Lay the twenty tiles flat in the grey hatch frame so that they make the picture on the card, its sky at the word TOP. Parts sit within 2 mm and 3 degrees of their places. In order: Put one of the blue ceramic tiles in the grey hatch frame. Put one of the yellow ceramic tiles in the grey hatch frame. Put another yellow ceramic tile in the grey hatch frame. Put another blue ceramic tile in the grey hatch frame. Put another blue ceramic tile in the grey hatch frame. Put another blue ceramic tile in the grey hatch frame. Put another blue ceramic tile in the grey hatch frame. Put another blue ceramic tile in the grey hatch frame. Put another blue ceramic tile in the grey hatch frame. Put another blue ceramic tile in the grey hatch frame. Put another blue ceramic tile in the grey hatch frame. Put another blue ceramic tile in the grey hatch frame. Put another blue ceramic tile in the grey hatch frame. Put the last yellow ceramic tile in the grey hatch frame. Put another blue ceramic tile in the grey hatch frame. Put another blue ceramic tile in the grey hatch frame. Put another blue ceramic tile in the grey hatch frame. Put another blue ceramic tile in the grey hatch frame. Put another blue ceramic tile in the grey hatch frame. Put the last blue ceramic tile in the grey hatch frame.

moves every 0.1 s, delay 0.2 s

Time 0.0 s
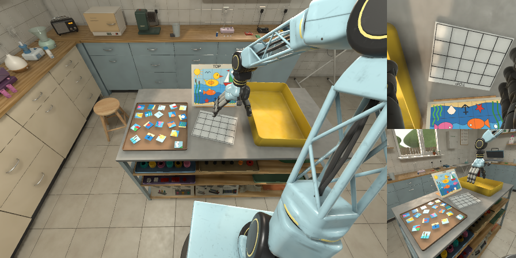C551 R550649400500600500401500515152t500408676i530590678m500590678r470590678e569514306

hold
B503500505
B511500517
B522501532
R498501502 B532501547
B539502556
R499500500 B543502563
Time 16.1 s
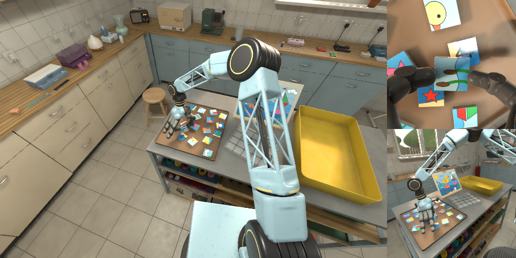C551 R487697410508597477413496452041t500467658i530616665m500531660r470617664e544559359

R565499497499492499500
R565500497499492500500
R564500497500491500500
R564499496500491499500
R564499497500491499500
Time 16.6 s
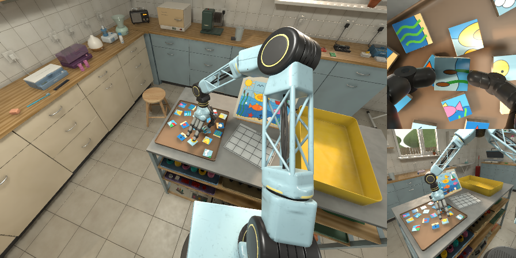C551 R523697408511597479422496438041t500467658i530616665m500531660r470617664e564552353

R564500497500491499500
R563501497500492500500e534496487
R556502497500493500500e531498489
R548505497500493499500e524500492
R534509499500495499500
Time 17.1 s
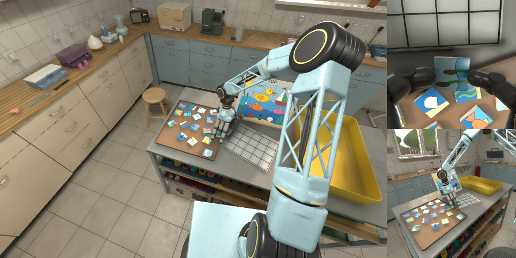C551 R557697406515597481433496426041t500467658i530616665m500531660r470617664e582547346

R521513499500497499500
R510512500
R503508500
R500504500
hold
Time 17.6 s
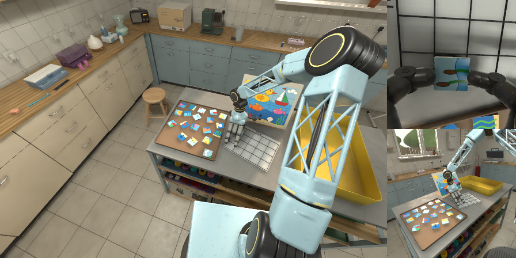C551 R574702405517597482440496420041t500467658i530616665m500531660r470617664e590550345

hold
hold
R499503500
R499507500
R500508500
R501505500i500503498
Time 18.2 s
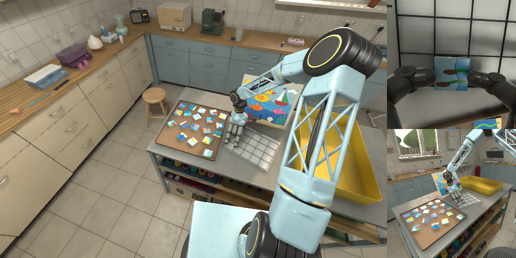C551 R574704405517597482440496420041t500467658i530616665m500531660r470617664e590550346

R501503500t500501500i500501499m500499500r500501499
Rt500499500i500499500m500501500r500501500
Ri500499501
Rt500498500i500498502m500502500
Rt500498500i500497502r500498501
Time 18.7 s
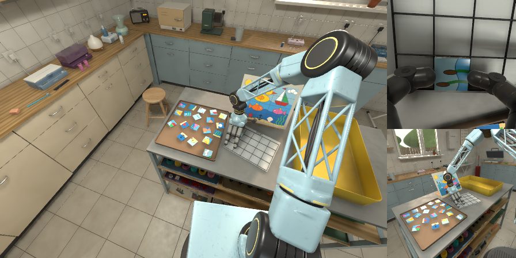C551 R574706405517597482440496420042t500467658i530616664m500532660r470617663e590552347

Rt500496500i500499500m500503501r500499501
Ri500502499r500497502
hold
Rr500498502
R500495500r500498502
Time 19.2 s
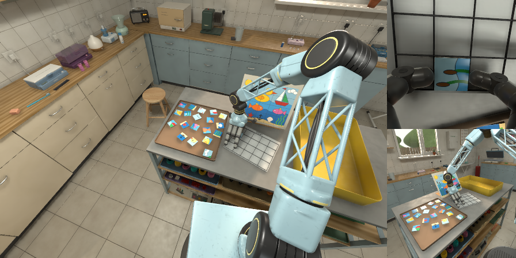C551 R574706405517597482440496420048t500464658i530614665m500535661r470618663e590552347

R500489501i500499501
R497483506t500500501i500502499r500501499
R493480514500499500500i500505496r500506495
R486482527500498500500i500506495r500506495
R480486538500497500500r500505496
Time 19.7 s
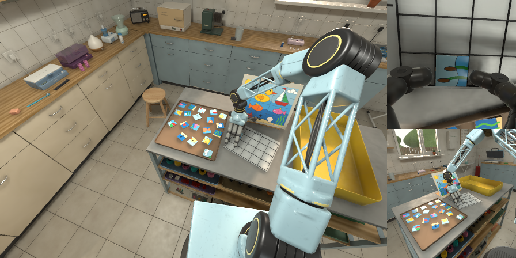C551 R573702407517597483439496420050t500462658i530617664m500535661r470615665e590550345

R475492548501497500500i500504496r500505496
R473497552501497499500i500503497r500505496
R474501551501497499500r500505496
R476504546501497499500i500505496
R481507537
